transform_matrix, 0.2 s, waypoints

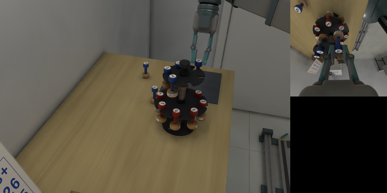R 579 -271 221, 1 43 -90, -100 3 0, 21. Base. Camera 526 562 664, 21 -79 -58, -96 -27 1
matrix: -0.029 -0.999 0.014 0.579 -0.904 0.032 0.426 -0.271 -0.426 0.000 -0.905 0.221; gripper: 0.021
base: 0.000 0.000 0.000

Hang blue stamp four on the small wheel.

matrix: -0.029 -0.999 0.015 0.595 -0.904 0.033 0.427 -0.258 -0.427 -0.001 -0.904 0.219; gripper: 0.012
